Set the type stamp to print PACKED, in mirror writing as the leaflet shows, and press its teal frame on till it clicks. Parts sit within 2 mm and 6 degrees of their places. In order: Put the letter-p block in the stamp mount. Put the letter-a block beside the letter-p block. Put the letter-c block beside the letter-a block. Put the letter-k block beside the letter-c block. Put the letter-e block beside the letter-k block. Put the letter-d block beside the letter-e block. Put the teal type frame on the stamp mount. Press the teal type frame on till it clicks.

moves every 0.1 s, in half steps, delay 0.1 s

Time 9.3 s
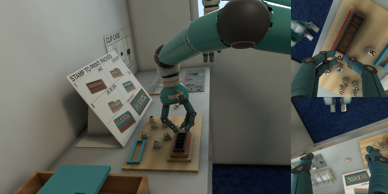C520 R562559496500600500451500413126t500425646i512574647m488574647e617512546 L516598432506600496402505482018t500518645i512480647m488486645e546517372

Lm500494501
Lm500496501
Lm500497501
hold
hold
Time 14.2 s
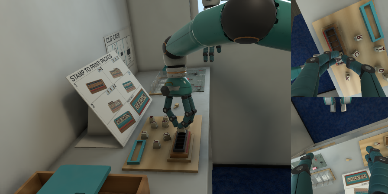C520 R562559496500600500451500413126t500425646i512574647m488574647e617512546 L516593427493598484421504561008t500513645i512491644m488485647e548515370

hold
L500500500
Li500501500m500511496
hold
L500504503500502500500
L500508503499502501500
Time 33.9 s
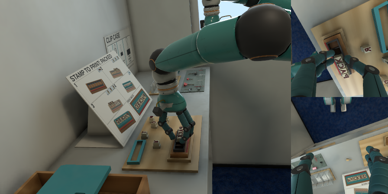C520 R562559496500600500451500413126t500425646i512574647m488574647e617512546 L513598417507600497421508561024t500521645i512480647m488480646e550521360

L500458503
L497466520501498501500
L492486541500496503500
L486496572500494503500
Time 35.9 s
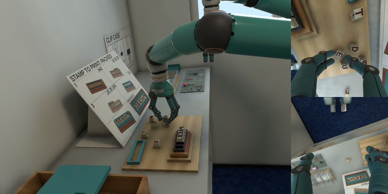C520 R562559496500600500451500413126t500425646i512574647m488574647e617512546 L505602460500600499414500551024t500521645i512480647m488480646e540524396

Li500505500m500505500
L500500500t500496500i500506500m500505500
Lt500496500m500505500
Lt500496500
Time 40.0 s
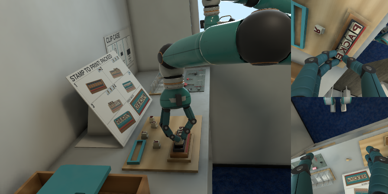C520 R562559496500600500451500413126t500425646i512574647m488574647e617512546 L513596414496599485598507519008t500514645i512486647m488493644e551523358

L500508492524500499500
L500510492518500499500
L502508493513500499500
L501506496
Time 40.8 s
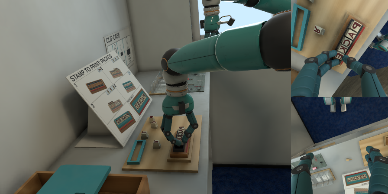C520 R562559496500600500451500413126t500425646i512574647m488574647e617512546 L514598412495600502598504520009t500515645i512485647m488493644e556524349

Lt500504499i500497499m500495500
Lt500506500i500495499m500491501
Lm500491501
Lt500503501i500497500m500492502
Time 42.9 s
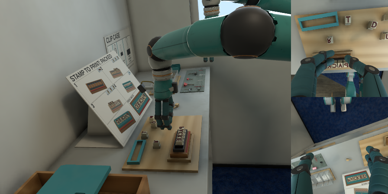C520 R562559496500600500451500413126t500425646i512574647m488574647e617512546 L506592431498600498528503596025t500521645i512479646m488480646e546522369

L481500546500422500500
L481500546501424499500
L481500546503424500500e489494552
L481500546501424501500
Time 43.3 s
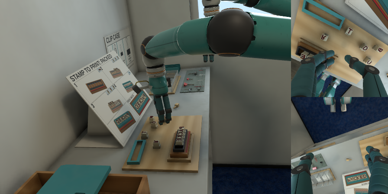C520 R562559496500600500451500413126t500425646i512574647m488574647e617512546 L502591441500600498471502596025t500521645i512479646m488480646e542522380

L481500546501424501500
L482500545500424500500
L482502545500424500500
L482508545501424501500
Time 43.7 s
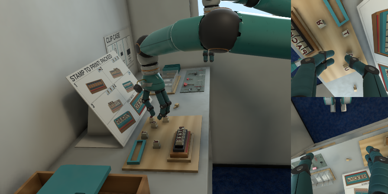C520 R562559496500600500451500413126t500425646i512574647m488574647e617512546 L498591451500600498424501564025t500521645i512479646m488480646e540522391

L484516541501430501500
L488526528501450501500
L493532518501468501500
L497522508500484500500
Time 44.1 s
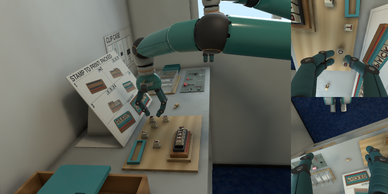C520 R562559496500600500451500413126t500425646i512574647m488574647e617512546 L495596460500600499402500518025t500521645i512479646m488480646e539526402

hold
hold
hold
L500514500
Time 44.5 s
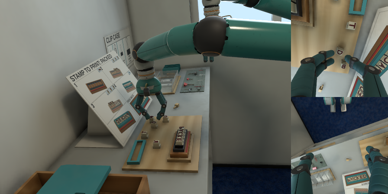C520 R562559496500600500451500413126t500425646i512574647m488574647e617512546 L495597461500600499401500514025t500521645i512479646m488480646e539526403

L500528500
L500530500500502500500
L500520500t500496500i500504500m500504500
L500510500t500495500i500505500m500505500
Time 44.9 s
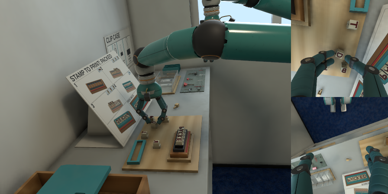C520 R562559496500600500451500413126t500425646i512574647m488574647e617512546 L495603461500600499401500514024t500521645i512480646m488480646e539529403

hold
Lt500495500i500505500m500505500
Lt500495500i500505500m500505500
Lt500498500i500501500m500501500
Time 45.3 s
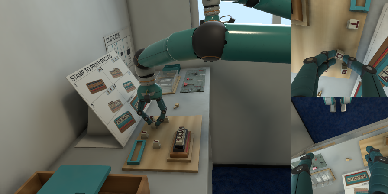C520 R562559496500600500451500413126t500425646i512574647m488574647e617512546 L494603461500600499401500515013t500515646i512485647m488486647e539529403

Lt500496498i500503498m500502499
Lt500493496i500506497m500504498
L500494500i500507497
L500468500t500493498i500508498m500504499
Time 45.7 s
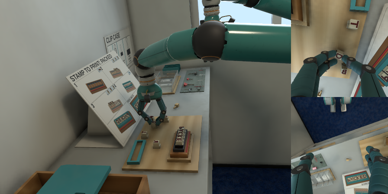C520 R562559496500600500451500413126t500425646i512574647m488574647e617512546 L494603461500600499401500515010t500513644i512484646m488489645e539529403

L500440500500502500500t500495498i500509497e509466497
L503438492501514501500
L506454480501530499500t500495498i500510497m500501500
L510474465503550497500
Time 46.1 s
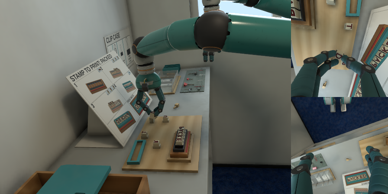C520 R562559497500600499451500413126t500425646i512574647m488574647e617511546 L495592460500600500402500522008t500513644i512484647m488491645e540523401

L515480455503568497500
L516490448503576497500
L516496451503576497500
L516500451501578496500
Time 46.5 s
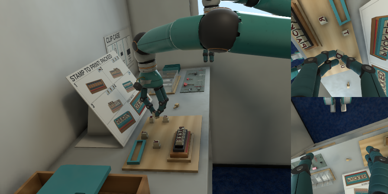C520 R562559496500600500451500413126t500425646i512574647m488574647e617511546 L499589449502600501430501571008t500513644i512485647m488492645e541522387

L516502451500578494500
L518502449500576494500e509498461
L516500451500576494500
L516498451500576494500
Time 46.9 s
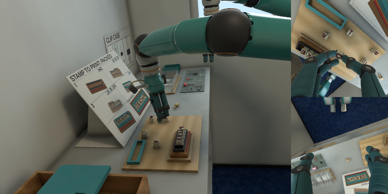C520 R562559496500600500451500413126t500425646i512574647m488574647e617512546 L502589438507600499481502598008t500513644i512485647m488492645e543522378

L516500451500578494500
L516502451499578496500
L516502451496576496500
L518500452496576496500
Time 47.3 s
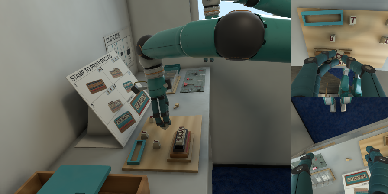C520 R562559496500600500451500413126t500425646i512574647m488574647e617512546 L506589427508599493538504592008t500513644i512485647m488492645e545523370

L518500452496576496500e516496465
L518500452496576496500e519492465
L518500452496578499500e520496461
L518502452496576499500e520500461
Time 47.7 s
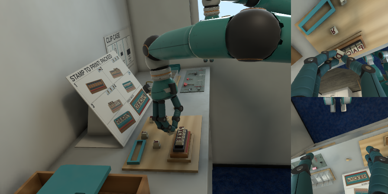C520 R562559496500600499451500413126t500425646i512574647m488574647e617512546 L509589417505599487578504562008t500513644i512485647m488492645e548522364

L516504456496568499500
L512508466496552499500
L506512480499532499500
L503520492499514499500
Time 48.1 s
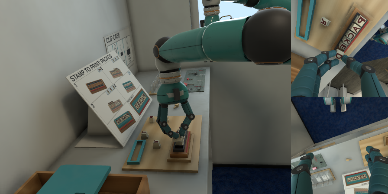C520 R562559496500600500451500413126t500425646i512574647m488574647e617512546 L512591409499599483597505522008t500513644i512485647m488492645e552523356

L501524499
L500516500500500500500
L500506500t500495499i500510496m500501500
L500500500
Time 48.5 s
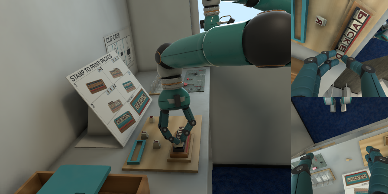C520 R562559496500600500451500413126t500425646i512574647m488574647e617512546 L512594408499598483598505519008t500513644i512485647m488492645e552524355

hold
hold
L500504503501502501500t500493498i500510497
L500508503503504500500
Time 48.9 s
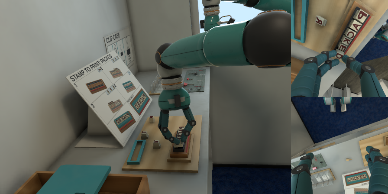C520 R562559496500600500451500413126t500425646i512574647m488574647e617512546 L512594408499599483598505519008t500514645i512485646m488493645e552524355

L499508501503502500500
L497504503503500503500
L499502504503500509500
L503502503505502511500
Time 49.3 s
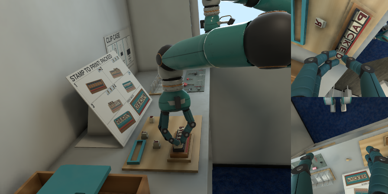C520 R562559496500600500451500413126t500425646i512574647m488574647e617512546 L512596409497599485598506517007t500513646i512485647m488493645e552524355

L501504499514502509500
L500506494523500503500
L500508492521500499500
L500510492517500497500
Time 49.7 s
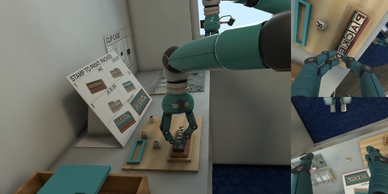C520 R562559496500600500451500413126t500425646i512574647m488574647e617512546 L513597409492600496598509518007t500513646i512485647m488493645e556524349

L499508496
L499504499504500499500t500494498
L500502500t500498499i500504499
Lt500501500i500499500
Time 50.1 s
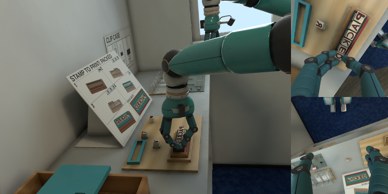C520 R562559496500600500451500413126t500425646i512574647m488574647e617512546 L513598408493600503598506518007t500513646i512485647m488493645e559525346

Lt500502500i500498500m500498500
Lt500503500i500497500m500496500
Lt500504500i500496500m500495500
Lt500508500i500494500m500491501
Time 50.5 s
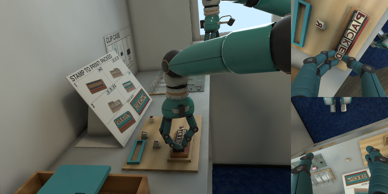C520 R562559496500600500451500413126t500425646i512574647m488574647e617512546 L513598408493600503598506518012t500516646i512482647m488491645e559525346

Lt500506500i500497500m500491502
Lt500503500m500492502
Li500501499m500495501
hold
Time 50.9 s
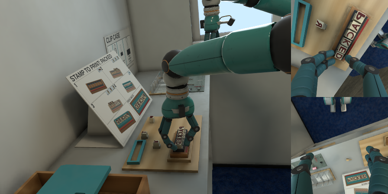C520 R562559496500600500451500413126t500425646i512574647m488574647e617512546 L513598408493600503598506518025t500522646i512479647m488481647e559525346

hold
L500478500t500506500i500494500m500493500
L497458500t500510500i500490500m500489500
L477466508499506499500
L454488516499514499500m500494500
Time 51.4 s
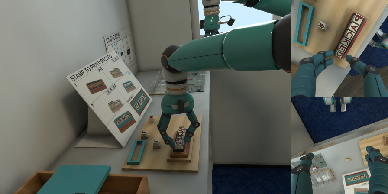C520 R562559496500600500451500413126t500425646i512574647m488574647e617512546 L512594408493600503598506518033t500526646i512476647m488475647e559524346

L423498530497524497500e454500561
L399500539494530497500e441502588
L392504543496532499500
L399516539496530499500
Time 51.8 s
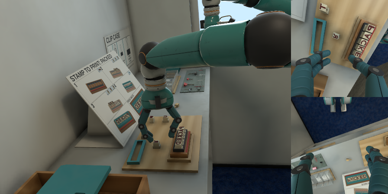C520 R562559496500600500451500413126t500425646i512574647m488574647e617512546 L494592415497600501600503499045t500531646i512470647m488470647e547525364

L422530528497522500500
L452536519499514501500
L477522508499508501500
L493508501
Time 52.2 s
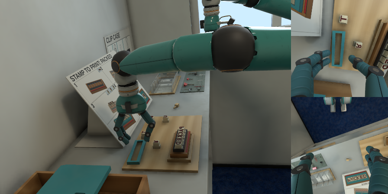C520 R562559496500600500451500413126t500425646i512574647m488574647e617512546 L480598421498600500599502484045t500531646i512470647m488470647e541531377

hold
hold
L500526503
L500550503
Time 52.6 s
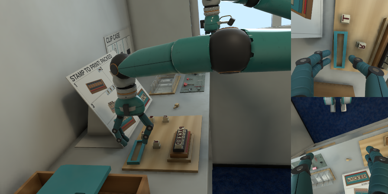C520 R562559496500600500451500413126t500425646i512574647m488574647e617512546 L479598421497600500599502483045t500531646i512470647m488470647e541532377

L501546501
L500526500t500495500i500504500m500504500
Lt500494500i500505500m500505500
Li500505500m500505500
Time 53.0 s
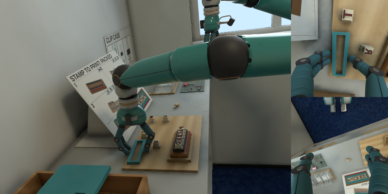C520 R562559496500600500451500413126t500425646i512574647m488574647e617512546 L479606421498600500599502483042t500531646i512471647m488471647e540534378

Lt500498499i500501500m500501500
L497506500t500494498i500503499m500503499
L497506500501500501500t500490498i500506499m500506499
L497500500t500488497
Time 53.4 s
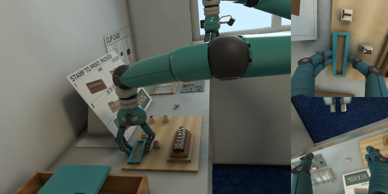C520 R562559496500600500451500413126t500425646i512574647m488574647e617512546 L480606421498600500599502483036t500529645i512475646m488475646e540534378

L497472500m500505499
L501442499t500491498i500507499m500506499
L523436500499500499500i500508498m500507498e510462487
L548450501497502494500
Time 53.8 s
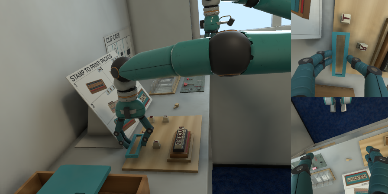C520 R562559496500600500451500413126t500425646i512574647m488574647e617512546 L481597421498600500599502483034t500526645i512475647m488475647e541530376

L579466501496506490500i500507498
L603478500493506487500
L612490500493506487500
L605500502495506486500
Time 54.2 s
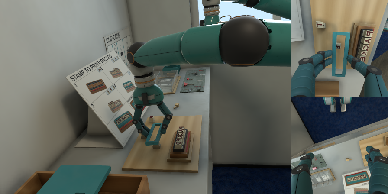C520 R562559496500600500451500413126t500425646i512574647m488574647e617512546 L499592421504600496598495480034t500527645i512475647m488475646e545525369

L579506501496506487500
L548510501
L523514500499500496500
L508512500
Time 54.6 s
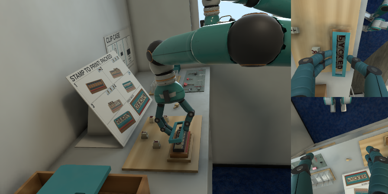C520 R562559496500600500451500413126t500425646i512574647m488574647e617512546 L514593421510599493597489477034t500527645i512475647m488475646e548525363

L501508501
hold
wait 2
L500502500
L499506501501498501500
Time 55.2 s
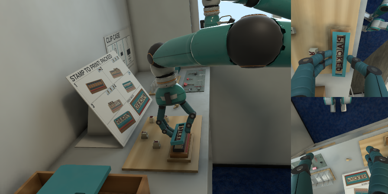C520 R562559496500600500451500413126t500425646i512574647m488574647e617512546 L514595421511599493597488477034t500527645i512475647m488475646e548525363

L499508501
L499506496
L499502496503500500500
L499502496506500497500
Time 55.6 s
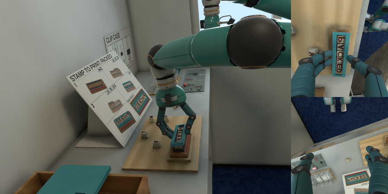C520 R562559496500600500451500413126t500425646i512574647m488574647e617512546 L514596421510599494597488478034t500527645i512475647m488475646e548526362

L500504497506500497500
L504504499504498501500
L506502500503500509500
L506504500504500518500
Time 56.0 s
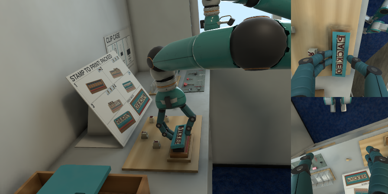C520 R562559496500600500451500413126t500425646i512574647m488574647e617512546 L514597420510599498597490478034t500527645i512475647m488475646e549526360

L504506501505500520500
L503508500504500516500
L500508500503500509500
L500508500
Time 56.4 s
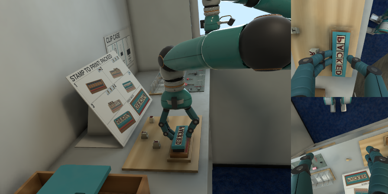C520 R562559496500600500451500413126t500425646i512574647m488574647e617512546 L515598421498600500597502477034t500527645i512475647m488475646e551525356

L500506500
hold
hold
hold
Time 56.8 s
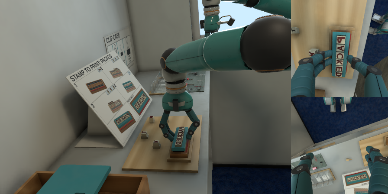C520 R562559496500600500451500413126t500425646i512574647m488574647e617512546 L514599421497600501597503478035t500527646i512475647m488475646e552526356

Lt500496499i500504499m500503499
Lt500499500i500501500m500501500
Lt500502500i500498500m500498500
Lt500503500i500497500m500497500
Lt500503500i500497500m500497500
hold
Lt500501500i500498500m500498500
Li500498500
hold
L500498500
L500490500
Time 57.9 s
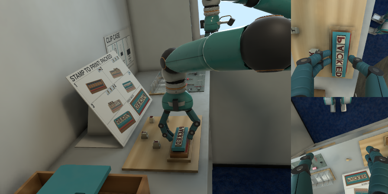C520 R562559496500600500451500413126t500425646i512574647m488574647e617512546 L514599421497600501597503478042t500530646i512471647m488471646e552526356

L500478500e504488499
L500480500500502500500t500492500i500509500m500508500
Lt500498500i500502500m500501500
Lt500495499i500504499m500504499
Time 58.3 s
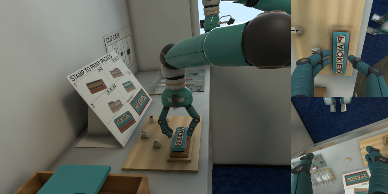C520 R562559496500600500451500413126t500425646i512574647m488574647e617512546 L515596421497600501597503477037t500527646i512474647m488474646e552524355

L500502500t500495500i500505500m500505500
Lt500495500i500505500m500504500
Lt500496500m500504500
Lt500496500i500505500m500504500
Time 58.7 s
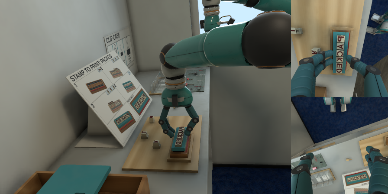C520 R562559496500600500451500413126t500425646i512574647m488574647e617512546 L514596421497600501597503477028t500523645i512478647m488477646e552524355

Lm500504500
Li500502500m500501500
Lt500494498i500504498m500504499
L500504500t500498500i500502500m500501500
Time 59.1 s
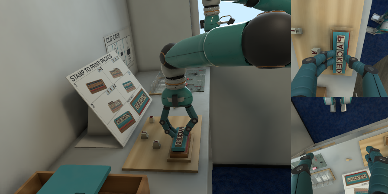C520 R562559496500600500451500413126t500425646i512574647m488574647e617512546 L515596421497600501597503477021t500519645i512482647m488481646e552524356

L500508500t500494498i500505499m500505499
L500510500t500500501i500500501m500500501
L500510500t500503501i500498501
L500514500
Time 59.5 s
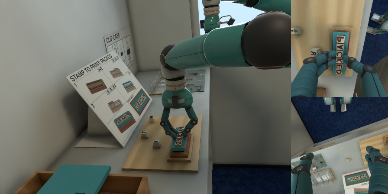C520 R562559496500600500451500413126t500425646i512574647m488574647e617512546 L515597421497600501597503477014t500515644i512485646m488484646e552524356

L500518500t500505502
L500522500t500505502i500497500
L500528500t500506503i500497501
L500532500m500498501
